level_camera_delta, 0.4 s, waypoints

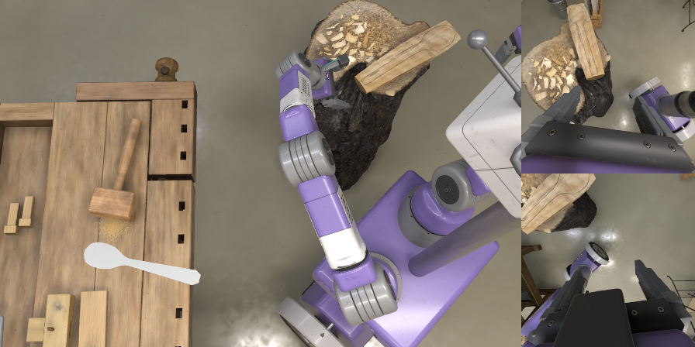R 642 1266 711, 0 100 0, 98 0 19, 94. L 217 1395 695, 60 78 19, 12 14 -98, 94. Camera 2371, 0 95 31, 100 0 0

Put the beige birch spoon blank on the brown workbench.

R500500500 L615531583498471475500
